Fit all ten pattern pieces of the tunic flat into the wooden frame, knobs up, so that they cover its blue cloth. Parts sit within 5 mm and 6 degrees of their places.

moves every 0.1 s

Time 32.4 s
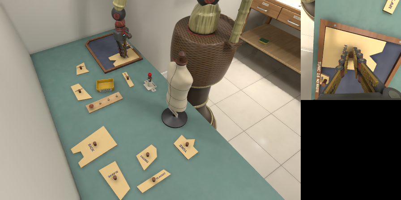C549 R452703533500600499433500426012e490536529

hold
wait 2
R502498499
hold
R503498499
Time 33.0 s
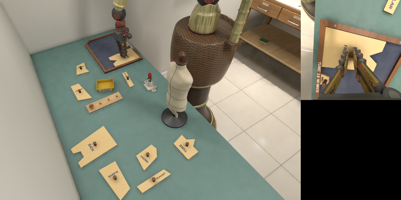C549 R453703533500600499433500426012e490536529

hold
R502498500
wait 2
R502499500500500500512
R502500500
hold
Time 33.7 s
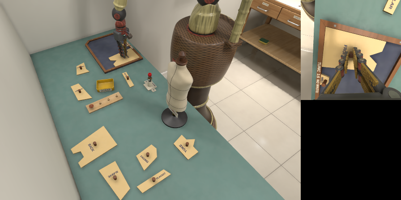C549 R453703533500600499433499426012e490536529

hold
hold
hold
hold
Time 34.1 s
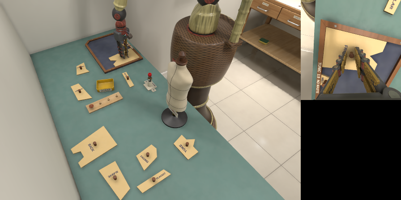C549 R453704533500600499433499426024e490536530

R501497500
R501491499
R501484498
R502476492500499500500
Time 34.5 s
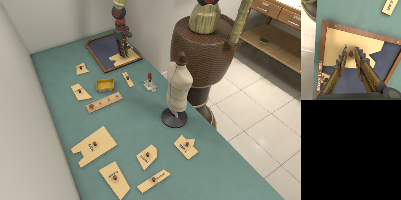C549 R453700532500600499433499426024e492534529

R505472484500499500506
R507473469500499499500
R509478456499499499500
R512487443499498498500
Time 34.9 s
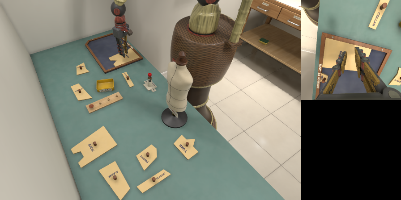C549 R455691519501600499434500425024e498526522

R513494436
R514498433499498498500
R513499437498498498500
R511499448
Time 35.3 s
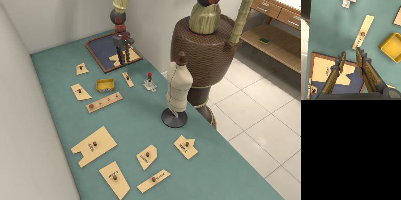C549 R459690497503600499436501423030e500525506

R509499460498499499500
R506499476
R503499488
hold
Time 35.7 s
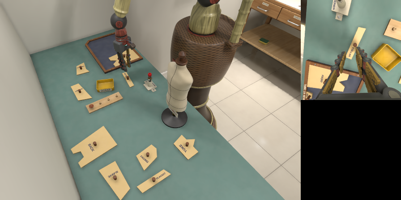C549 R462690485504600498437501422030e501526499

hold
hold
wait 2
R500498501
hold
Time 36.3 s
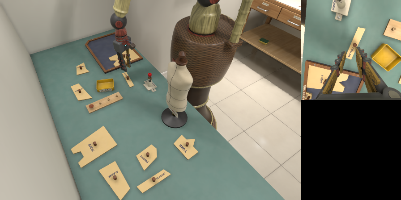C549 R462690485504600497437501422030e501526499

hold
hold
R501499501 B500504500
B499515500
B498530500
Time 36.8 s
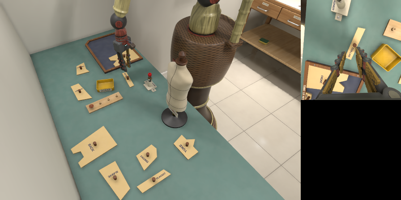C549 R462690484504600497437500422030e502526498

B497543500
B497549500
B497546500
B498536500
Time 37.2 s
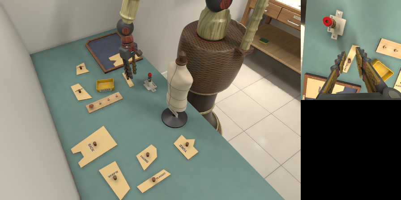C549 R471690469504600497437500422030e512526482

B498520500
hold
hold
hold
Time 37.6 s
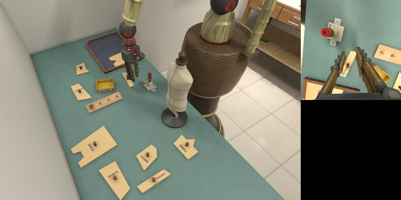C549 R474690464504600497437500422030e514526479

hold
hold
hold
hold
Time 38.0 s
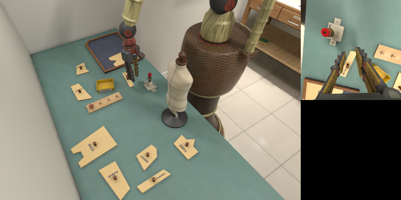C549 R475690464504600497437500422030e514526478

hold
hold
R500499499
R500498491
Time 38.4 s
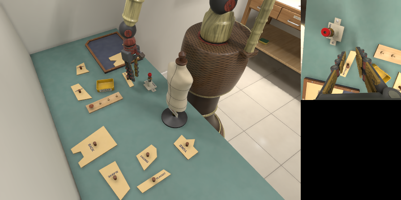C549 R475690464504600497437500422030e514526478

R498498480
R497498462500499500500
R496499447499499499500
R498499434499498499500
